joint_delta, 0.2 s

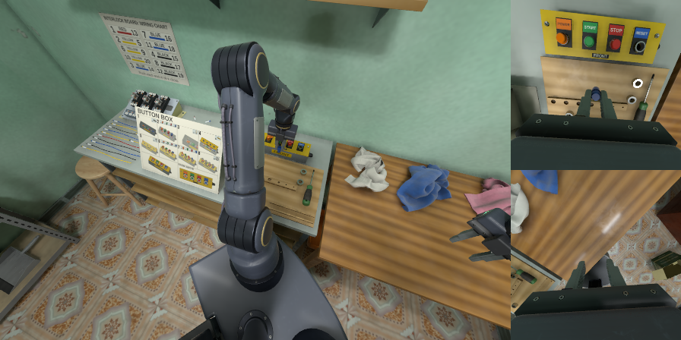R joints -6 37 18 79 -30 75 35, 523 -117 1036, 0 0 -100, -8 -100 0, 39. L joints 38 22 1 97 -21 50 15, 379 484 922, -1 0 -100, 64 -77 0, 16. Torso joints 530. Base. Head 60 55. Camera 9 63 1533, 29 49 -82, 86 -50 0

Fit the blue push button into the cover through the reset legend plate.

L452573504391498547539494 B500500500
